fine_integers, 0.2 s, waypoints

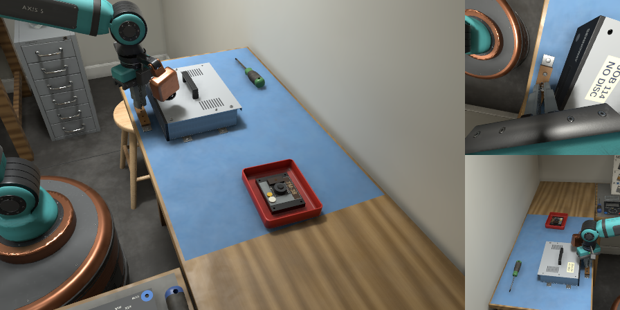R 446 -92 40, 0 0 -100, 95 31 0, 8. Camera 195 -957 633, 40 62 -67, 85 -52 3
44582,-9164,3970,-18413,-25392,-15,769

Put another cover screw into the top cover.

44641,-9086,7613,-11183,-29297,9,0
